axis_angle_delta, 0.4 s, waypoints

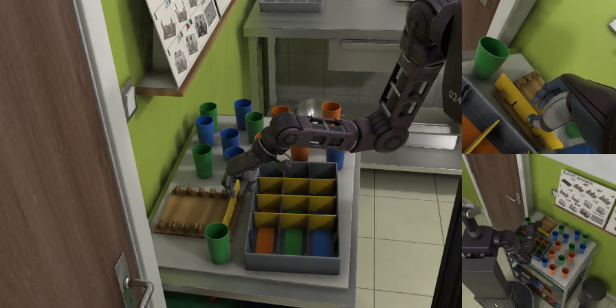R 466 -314 100, 11 -5 -99, 92 -38 12, 17, tips 12 25 104, 20 54 105, 5 54 105, -9 34 56, -18 33 49. Base. Camera 853 617 934, -30 -76 -58, -91 42 -7

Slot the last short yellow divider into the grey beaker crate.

position: 1.8 -1.7 -0.6; rotation: -0.01 -0.02 -1.00 14.5; gripper: 1.7; thumb: 0.0 0.0 0.0; index: 0.0 0.1 0.0; middle: 0.0 0.0 0.0; ring: 0.0 -0.1 -0.1; little: 0.0 0.0 -0.1
base: 0.0 0.0 0.0
